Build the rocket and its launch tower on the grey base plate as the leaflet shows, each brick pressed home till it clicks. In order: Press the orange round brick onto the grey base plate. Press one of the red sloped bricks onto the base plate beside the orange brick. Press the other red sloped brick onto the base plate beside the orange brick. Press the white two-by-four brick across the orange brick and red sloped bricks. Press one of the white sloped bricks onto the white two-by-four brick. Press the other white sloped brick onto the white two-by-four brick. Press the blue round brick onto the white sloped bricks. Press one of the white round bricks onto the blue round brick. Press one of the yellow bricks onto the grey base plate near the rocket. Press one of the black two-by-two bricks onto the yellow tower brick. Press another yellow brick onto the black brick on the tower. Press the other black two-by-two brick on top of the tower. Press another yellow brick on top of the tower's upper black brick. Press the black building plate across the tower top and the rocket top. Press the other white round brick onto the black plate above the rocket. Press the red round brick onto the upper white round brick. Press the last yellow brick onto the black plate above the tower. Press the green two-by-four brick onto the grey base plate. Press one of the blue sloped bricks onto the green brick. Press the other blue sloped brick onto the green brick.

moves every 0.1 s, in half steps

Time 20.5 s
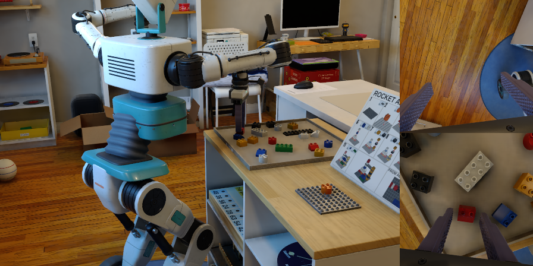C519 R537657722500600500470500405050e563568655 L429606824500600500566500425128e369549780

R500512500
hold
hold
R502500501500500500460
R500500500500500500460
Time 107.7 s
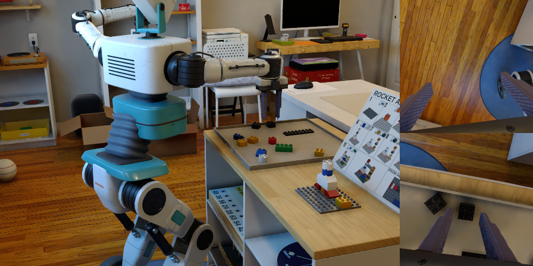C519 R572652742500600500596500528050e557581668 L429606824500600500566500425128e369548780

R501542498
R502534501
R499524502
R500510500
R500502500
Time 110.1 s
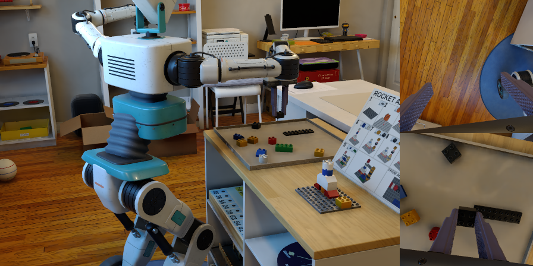C519 R576640711500600501596499528031e567576636 L429606824500600500566500425128e369549780

R516490371
R514488370497502500500
R514486370
R514486373
R514484373
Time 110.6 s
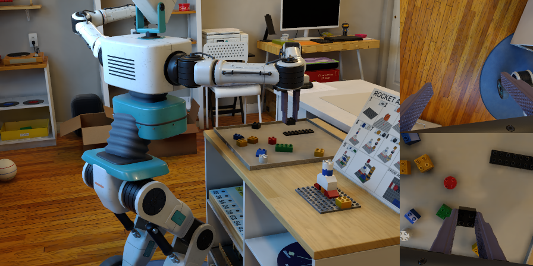C519 R580636676501600500596499527031e563575603 L429606824500600500566500425128e369549780

R514482373499500502500
R515478375
R515476375
R513478374
R513480374499502502500
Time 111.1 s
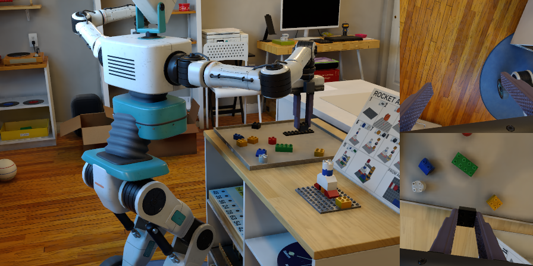C519 R584630641500600501596500527031e547575577 L429606824500600500566500425128e369549780

R514482373
R514486373e437504447
R514488373e441508455
R516490374e446508461
R516492374e452504471
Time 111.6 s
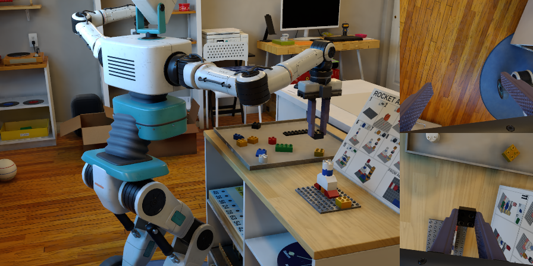C519 R588626607499600501597500526031e530576563 L429606824500600500566500425128e369549780

R514494373498502499500e456504479
R514498373e463504482
R516506374e474502488
R516520381e479502491
R514534390e486502495
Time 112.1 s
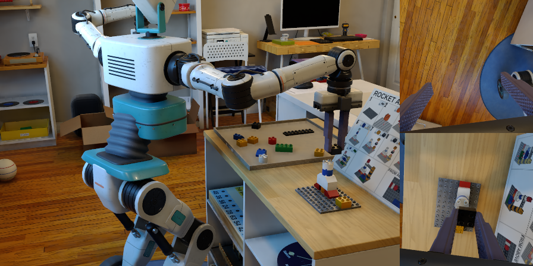C519 R592627575499600501597500525031e521577559 L429606824500600500566500425128e369549780

R512550406
R512566426
R508576450
R506576469
R504562485
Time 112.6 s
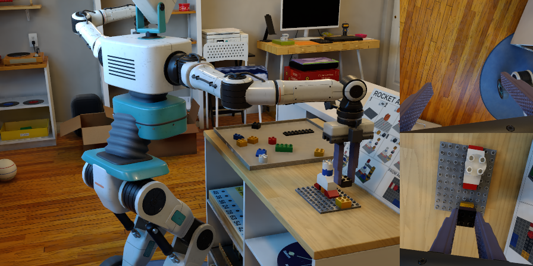C519 R595645554499600500597500525031e520577558 L429606824500600500566500425128e369549780

R502542494e502510501
R500520500
R502506501
hold
hold
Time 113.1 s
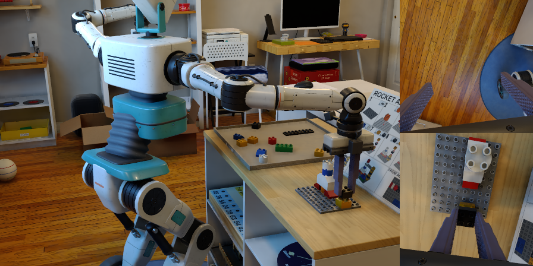C519 R595651553500600500597500525031e520578558 L429606824500600500566500425128e369548780

R499504502
R499510502
R500510500
R500506500
R500506500
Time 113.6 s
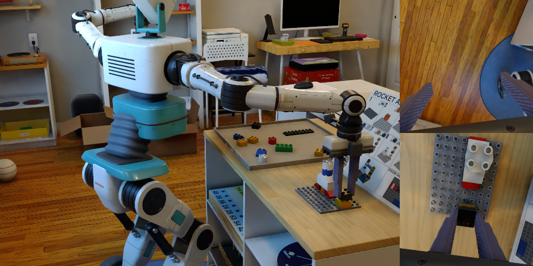C519 R595653554500600500597500525031e520579558 L429606824500600500566500425128e369548780

R500508500
R500510500
R500518500
R500522500
R500520500
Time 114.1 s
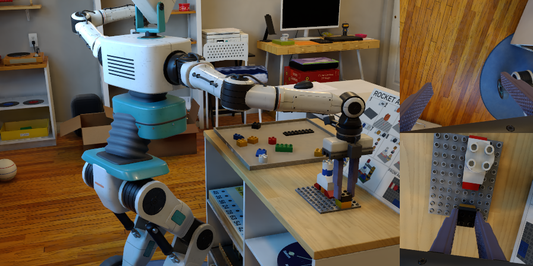C519 R595654554500600500597500525031e520578559 L429606825500600500566500425128e369548780

hold
hold
R500512500
R500504500500500500519
R500502500
hold
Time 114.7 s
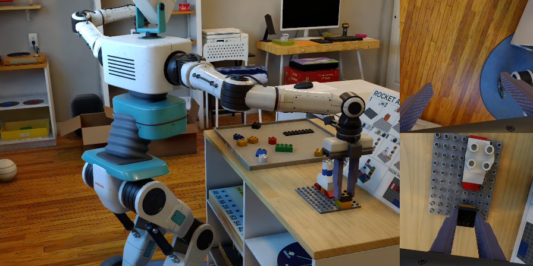C519 R595654554500600500597500525031e520578558 L429606824500600500566500425128e369548780

hold
hold
hold
R500496500
R500484500
R500468500
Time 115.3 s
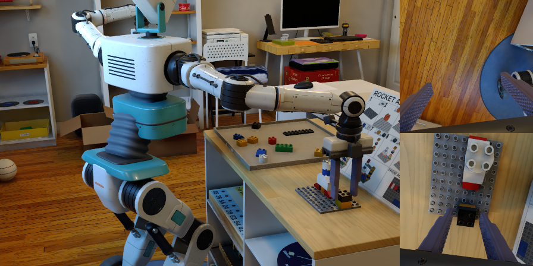C519 R595653554500600500597500525050e520578558 L429606824500600500566500425128e369548780

R498444506
R496428515e494498498
R488424541e491498496
R480430573e491496496
R473444598500496503500e494500498
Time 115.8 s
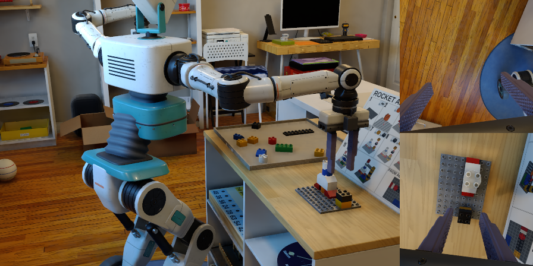C519 R593637560501600500597499525050e517577557 L429606824500600500566500425128e369549780

R469460613500492503500e500502500
R466474620502488501500e506500502
R462484625502484501500e512500504
R460494625502482501500e517502508
R460504625502480501500e527502511
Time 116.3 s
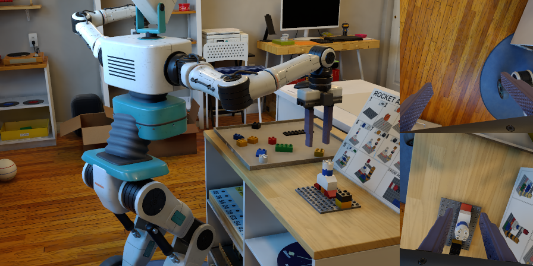C519 R584628591501600499594500535050e519577558 L429606824500600500566500425128e369548780

R458512624502480501500e535500517
R455520624502480501500
R455522624503478502500
R455524622503478502500
R455524622502478501500
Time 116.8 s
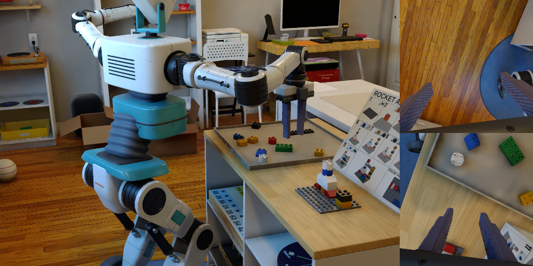C519 R571632627501600499584500554050e532576564 L429606824500600500566500425128e369548780

R454522623502478501500
R454520623502478501500
R455518622502480501500
R456516620502480501500
R456516620502482501500e571496607 Le500502500
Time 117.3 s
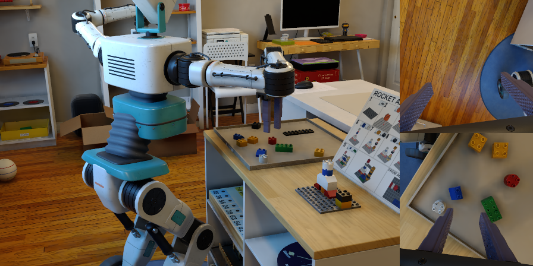C519 R558637660501600499572500570050e554575586 L429606824500600500566500425128e369548780

R458516621502484501500
R458516617503486500500
R463524600503490500500
R472530579
R482534549
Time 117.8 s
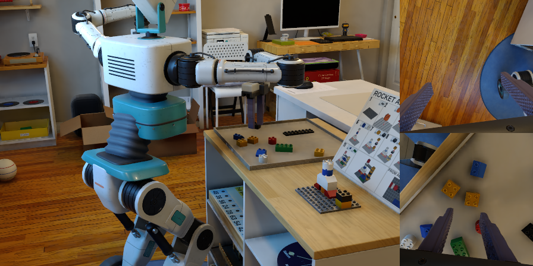C519 R548643689501600499564500577050e566576616 L429606824500600500566500425128e369549780

R491530526502500501500
R497518508
hold
R500500500
hold
R502502501500500500492
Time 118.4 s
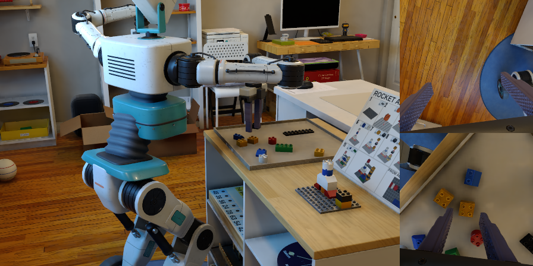C519 R547648692500600500564500577050e567578620 L429606824500600500566500425128e369549780

R500516500
R499530502
R499540502
R499542502
R497534500
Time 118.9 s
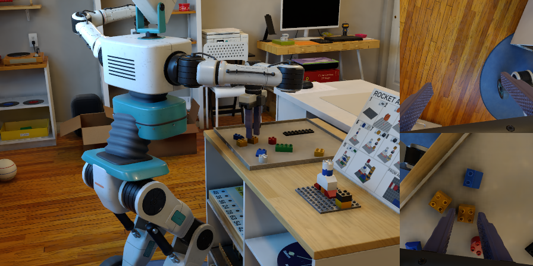C519 R546656692500600500564500577042e567582621 L429606824500600500566500425128e369549780

R500522500
R500512500
hold
hold
R500500500500500500460
